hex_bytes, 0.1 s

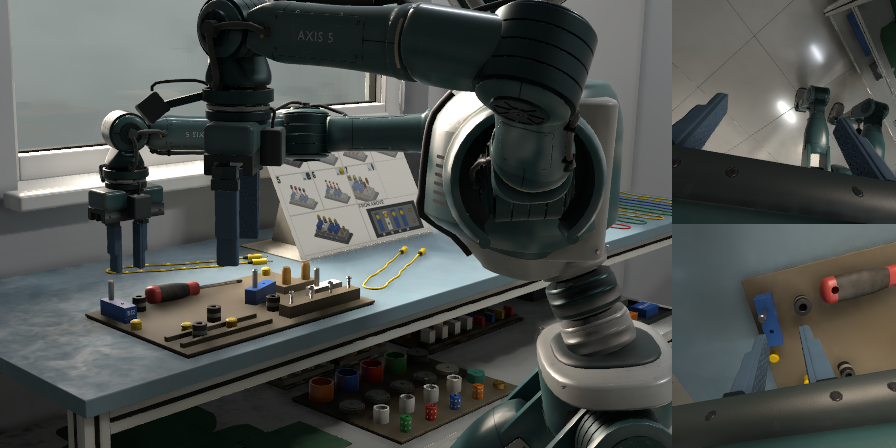R -324 380 1486, -1 100 0, 69 1 72, 32. L -94 217 950, 0 100 0, 8 0 100, 110. Base. Camera 475, 0 21 98, 100 -1 0

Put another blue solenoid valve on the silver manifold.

800800800800800800B5480080080080080080000083C845800
